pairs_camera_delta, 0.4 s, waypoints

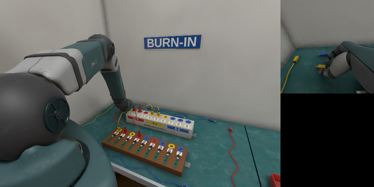R -121 104 1000, -43 49 76, 73 -30 61, 14, tips 15 27 124, 15 67 125, 6 43 74. Base. Camera 508, -6 -92 -39

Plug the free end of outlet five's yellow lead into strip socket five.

position x=+0 y=+13 z=+13 rotation rx=+0.2 ry=+0.1 rz=+0.0 grip=+1 thumb thumb_x=+0 thumb_y=+0 thumb_z=+0 index index_x=+0 index_y=+0 index_z=+0 | base forward=+0 left=+0 turn_left=+0.0
